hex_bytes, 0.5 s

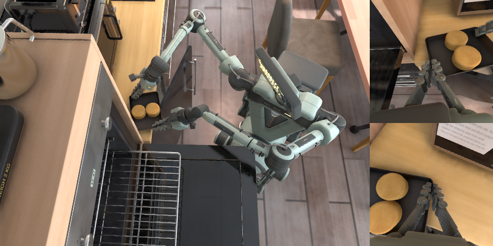R -263 1167 650, -56 82 -10, -15 2 99, 3. L -155 1167 483, -78 63 -1, -9 -9 99, 4. Camera 2104, -2 92 39, 100 2 0

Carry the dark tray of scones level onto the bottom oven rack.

8E07E557C800800800FFF97E80F5C9800800800FFF
